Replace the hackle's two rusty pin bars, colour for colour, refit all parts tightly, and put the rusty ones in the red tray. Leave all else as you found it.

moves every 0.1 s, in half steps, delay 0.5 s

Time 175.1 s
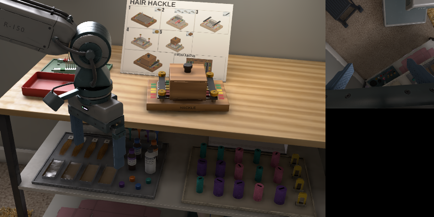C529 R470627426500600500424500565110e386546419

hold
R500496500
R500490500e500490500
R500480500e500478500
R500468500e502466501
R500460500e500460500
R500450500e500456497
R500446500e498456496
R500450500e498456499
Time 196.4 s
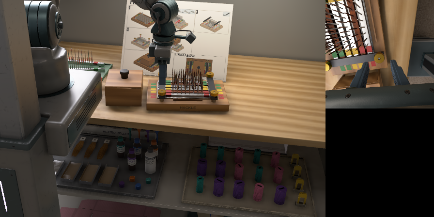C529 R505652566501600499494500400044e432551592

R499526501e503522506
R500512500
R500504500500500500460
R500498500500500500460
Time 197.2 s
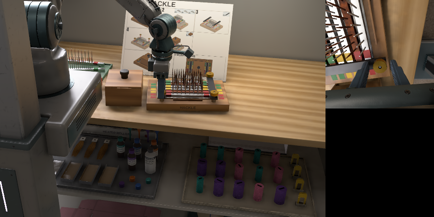C529 R504665567501600499494499400044e434560595

R500498500500404500500e501496499
R500498500500382500500
R500498500500376500500e501494499
R499498501501374501500
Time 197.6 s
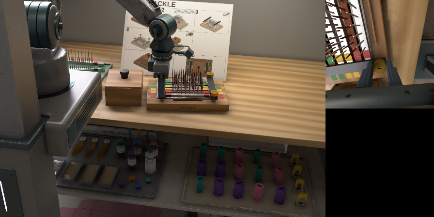C529 R504665567501600499494499400026e434560595

R500498503501374501500e504496498
R499498501499376501500
R497498503499376501500e503492497
R497498503501376501500e503490497
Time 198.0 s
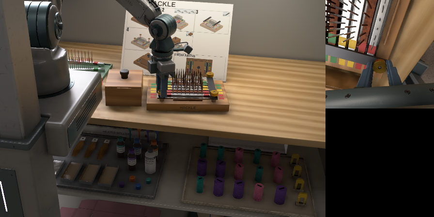C529 R504665567501600499557499418026e435558594

R497498503501374501500
R497498503500374503500e507488496
R496498502500374503500
R494498503500376503500e504490496
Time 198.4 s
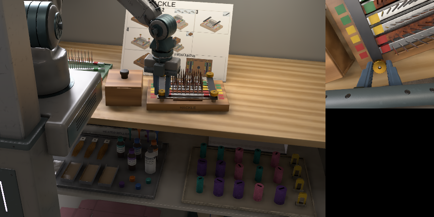C529 R505665566501600499599499483026e436558594

R494498503500376503500
R494498503499376501500e504490496
R494498500499374501500e504490496
R494498500499374501500
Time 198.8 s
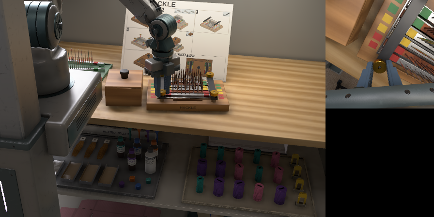C529 R505665567501600499566500575026e437555593

R494498500499374501500e505488494
R494498500499376501500
R494498500499376501500e504488496
R496498499499376501500
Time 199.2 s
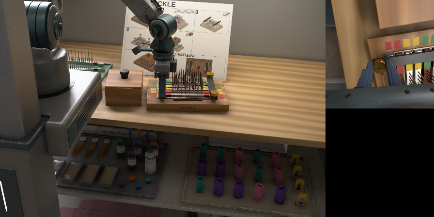C529 R505665567501600500494500600026e438553592

R496498499499374501500e505486494
R496498499499374501500
R496496499499384501500e505484491
R497496500500426500500
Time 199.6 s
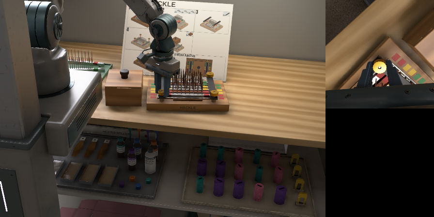C529 R505665567501600500412501548026e440550591

R497498500500470500500
hold
hold
R499498499500502500510
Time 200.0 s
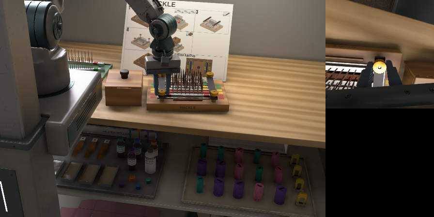C529 R505665567501600500408501461026e442547589

hold
hold
hold
R500500500500508500500
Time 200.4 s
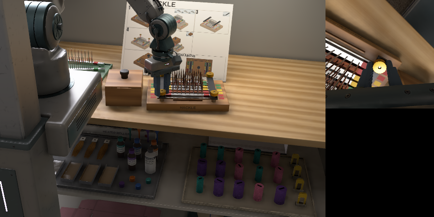C529 R505665567501600500419500441026e443547589

R500500500500550500500e492508506
R500500500500596500500
R500500500500618500500e488516510
R500500500500624500500
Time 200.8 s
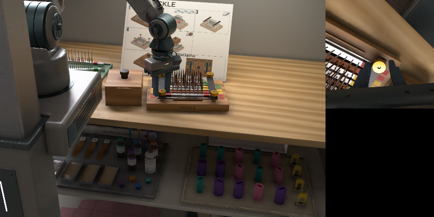C529 R504664567501600500419500442036e443547589

R500500500500624500500e489518509
R500500500500624500500
R500500500500624500500e490516507
R500500500500626500500
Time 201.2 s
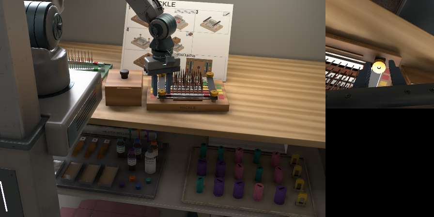C529 R504664567501600500401501483036e441549590

R500500500500626500500e490514507
R500500500500624500500
R500500500500624500500e496512504
R500500500500624500500
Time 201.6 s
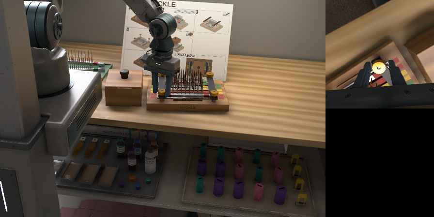C529 R504664567501600499418501558036e439551591

R500500500500624500500e492512506
R500500500500624500500
R500500500500624500500e493510504
R501500499500626500500
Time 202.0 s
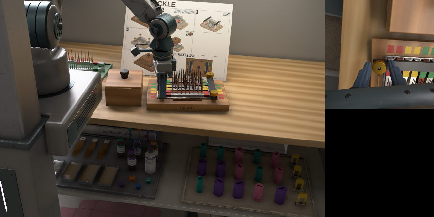C529 R504664567501600499506501600036e437554593

R501500499499626499500e493510504
R500500500499624499500
R499500501501624499500e493510504
R500500500501624499500
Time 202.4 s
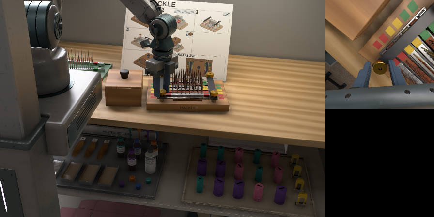C529 R504664567500600499575500566036e437556593

R500500500500624500500e494508503
R500500500500624500500
R500500500500624500500e494508503
R500500497500616500500
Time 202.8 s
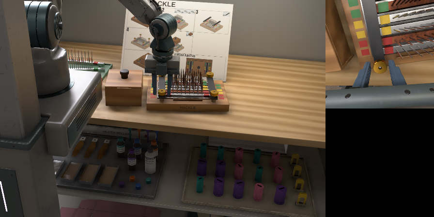C529 R504665567500600499596499472036e435558594

R500500500500576500500
R500500500500530500464
hold
hold
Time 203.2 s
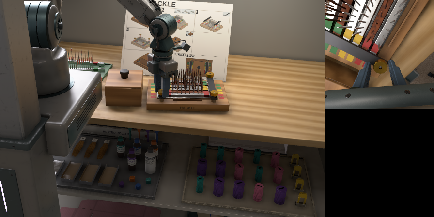C529 R504664567501600500538500407036e435559594

hold
R500500500500492500500
R500500500500450500500e499504501
R500500500500404500500
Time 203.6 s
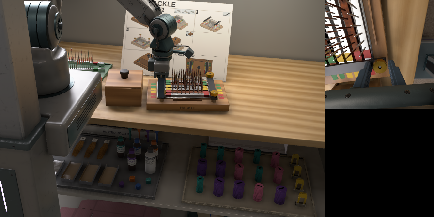C529 R504664567501600500493500400026e435559594

R500500500500380500500e500498500
R500500500500376500500
R499500501500376500500e501496499
R500500503500376500500
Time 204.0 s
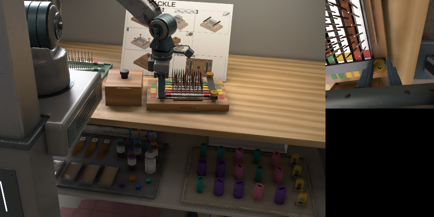C529 R504664567501600500508500400025e435559595

R500500503500374500500e503494497
R500500503500374500500
R497500503500376500500e499494499
R497500503500376500500
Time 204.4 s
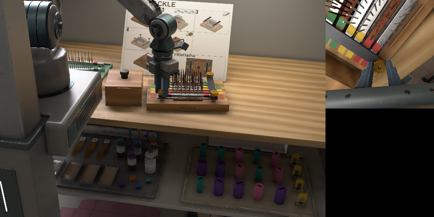C529 R505664567501600500574499433025e435558594

R497500503500374500500e503492497
R497500503500374500500
R496500504500374500500e504492496
R496500502499376501500
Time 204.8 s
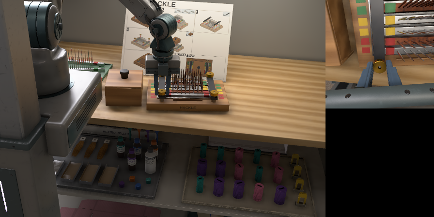C529 R505664567501600499596499527025e436557593

R496500502499376501500e504492496
R496500502499376501500e504492496
R496500502499374501500
R496500502499374501500e507490496
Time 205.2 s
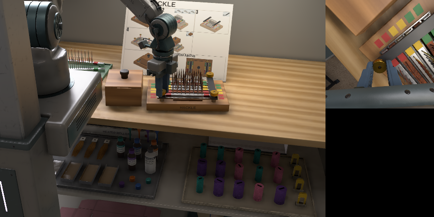C529 R505664567501600499548500588025e437555593

R496500502499374501500
R496500502499376501500e508490494
R497500500499376501500e505490494
R497500500499376501500
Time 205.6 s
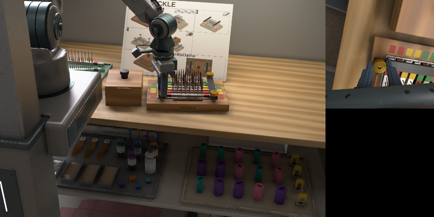C529 R505664567501600500451501587025e439552592

R497500500499374501500e510486493
R497500500500382500500
R499500501500426500500
R500500500500472500500
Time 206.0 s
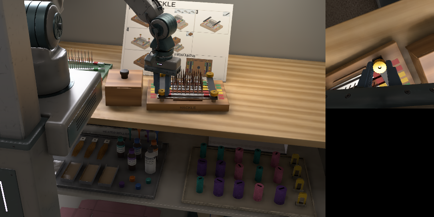C529 R505664567501600500404501527025e440550591

hold
hold
R500500500500500500510
hold
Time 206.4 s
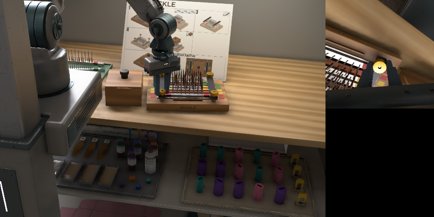C529 R505664567501600500418501443025e443546589

hold
R500500500
R500500500500508500500e496508504
R500500500500550500500e490514507
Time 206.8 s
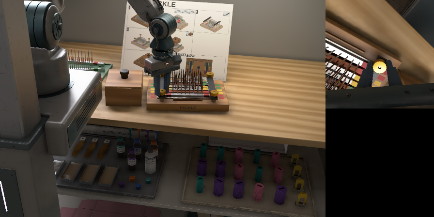C529 R505664567501600500419501442036e443546588

R500500500500596500500
R500500500500620500500e489516509
R500500500500624500500
R499500501500624500500e489516509
R501500499500624500500
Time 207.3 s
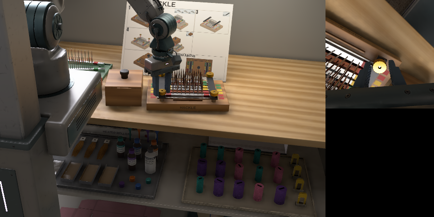C529 R505664567501600500416501446035e442548589

R500500497500624500500e490516507
R500500500500624500500
R499500501500624500500e492514506
R500500500500626500500
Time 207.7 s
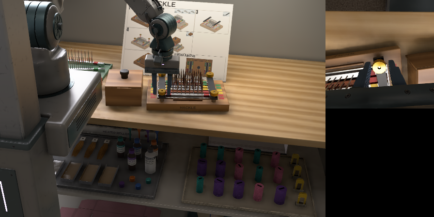C529 R504664567501600500404501528035e440550591

R500500500500626500500e496512504
R500500500500624500500
R500500500500624500500e492512506
R500500500500624500500
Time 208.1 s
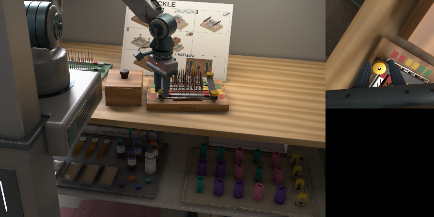C529 R505664567501600499462501592035e438553592

R500500500500624500500e493510504
R500500500500624500500
R499500499499624499500e494510503
R499500499499624499500e493510504
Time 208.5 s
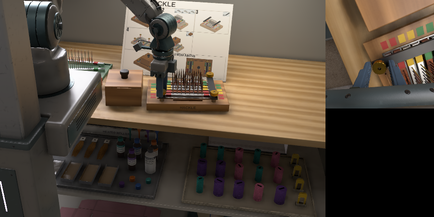C529 R504664567501600499539501592035e437555593

R500500500500626500500
R500500500501626499500e499508501
R501500499501624499500
R500500500499624499500e490510505
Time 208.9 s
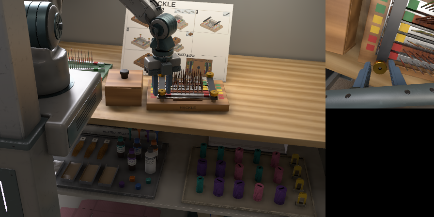C529 R505664567500600499596500527035e436557594

R500498500500624500500
R500500500500616500500e494508503
R500500500500576500500
R500500500500530500464
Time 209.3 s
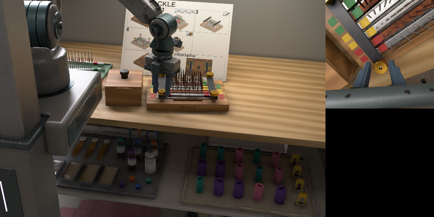C529 R504664567500600500581500441035e435558594

R500500500500504500500
hold
hold
R500500500500492500500
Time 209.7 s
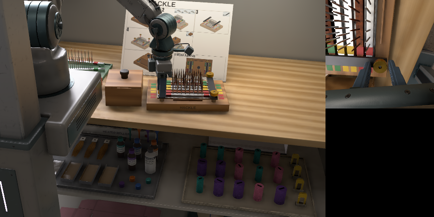C529 R504664567501600500499500400035e434560595

R500500500500450500500
R500500500500404500500e500500500
R500500500500380500500
R500500500500376500500e506494497
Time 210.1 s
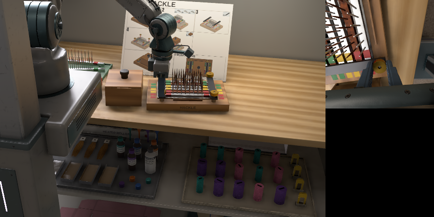C529 R504664567501600500494500400026e434560595

R500500503500376500500
R500500503500376500500e501494499
R500500503500374500500
R500500503499374501500e501496499
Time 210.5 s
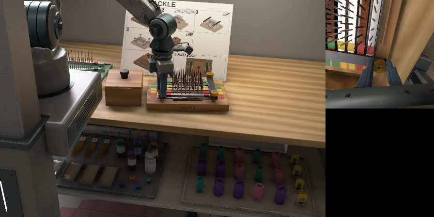C529 R504664567501600500538499408026e434559595

R497500503499376501500
R497500503500376500500e499494499
R496500504501374501500
R496500504501374501500e506492497
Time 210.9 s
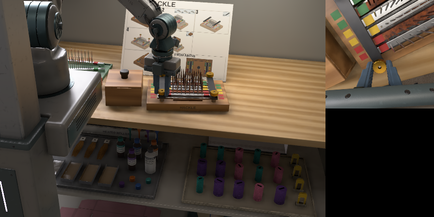C529 R505664567501600500599499483026e436557594

R496500504500374503500
R494500503500376503500e504490496
R494500503500376503500
R494500503500374503500e507490496
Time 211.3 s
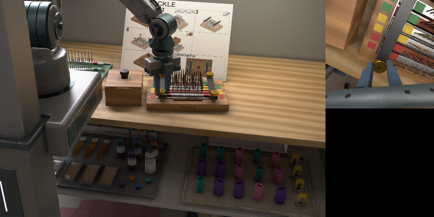C529 R505664567501600499582499558026e436556593

R496500502500374503500
R496500502499376501500e508490494
R496500502499376501500e505490494
R497500500499376501500
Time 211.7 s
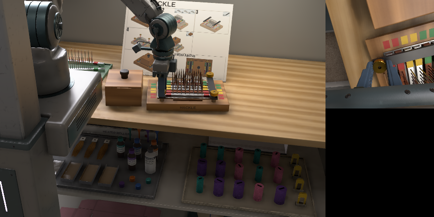C529 R505664567502600499494501600026e438554592

R497500500499374501500e508488494
R497500500499374501500
R497500500500376500500e511486491
R497500500500384500500
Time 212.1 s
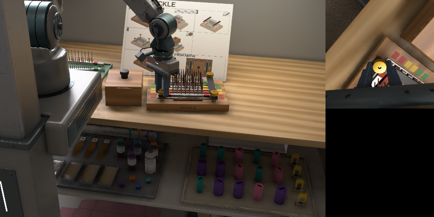C529 R505664567501600500418501557026e439551591

R499500501500424500500e504494496
hold
hold
hold
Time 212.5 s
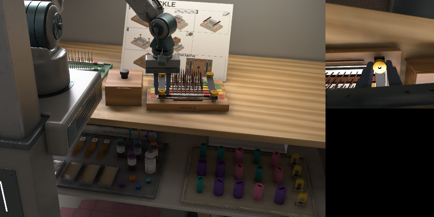C529 R505664567501600499402501482026e441549590

R500500500500500500510
hold
hold
hold
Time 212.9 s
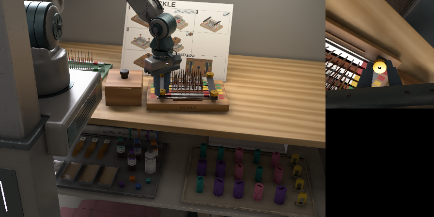C529 R505664567501600499419501442026e442547589

R500500500501528501500
R500500500500574500500e495510506
R500500500500610500500
R500500500500622500500e489516509
R500500500500624500500
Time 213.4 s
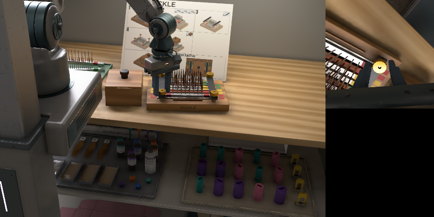C529 R505664567501600499419501441036e442547589

R500500500500624500500e489518509
R500498500500626500500
R499500499500626500500e490516507
R500500500500624500500
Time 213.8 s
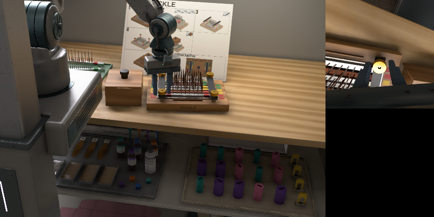C529 R505664567501600500400501494036e441549590

R500500500500624500500e492514506
R500500500500624500500
R499500499500624500500e492512506
R501500499500624500500
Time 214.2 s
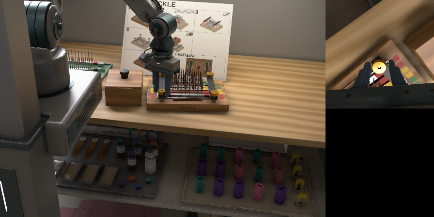C529 R505664567501600499425501567036e439551591

R501500499500626500500e495510506
R500500500500626500500
R500500500500624500500e493510504
R500500500500624500500
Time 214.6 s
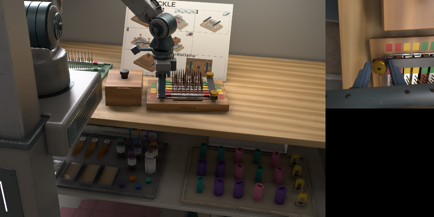C529 R504664567501600499517501599036e437555593

R500500500499624499500e490510505
R500500500499624499500
R500500500500624500500e493508504
R500500500501626499500
